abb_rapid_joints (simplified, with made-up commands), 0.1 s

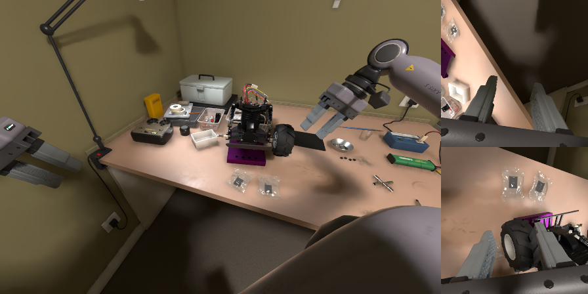R joints 4 87 18 96 -67 97 -145, 377 -457 207, 19 42 -89, 35 82 46, 56. L joints 106 45 -97 88 -56 75 -145, 488 163 202, -1 -50 -86, 9 86 -50, 48. Torso joints 272. Camera 136 -37 450, 71 -34 -61, -43 -90 0
T_ROB_R: MoveAbsJ [4.2,86.5,18.1,95.8,-67.3,97.4,-145.4], v10, fine, tool0;
T_ROB_R: g_MoveTo 56.0;
T_ROB_L: MoveAbsJ [106.2,45.1,-96.7,88.0,-55.8,75.2,-144.5], v10, fine, tool0;
T_ROB_L: g_MoveTo 48.4;
Set_torso [272.4];

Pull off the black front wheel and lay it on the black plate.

T_ROB_R: MoveAbsJ [4.6,80.3,21.7,90.6,-69.1,98.3,-143.6], v300, fine, tool0;
T_ROB_L: MoveAbsJ [100.5,42.3,-93.8,89.0,-53.6,66.5,-145.0], v400, fine, tool0;
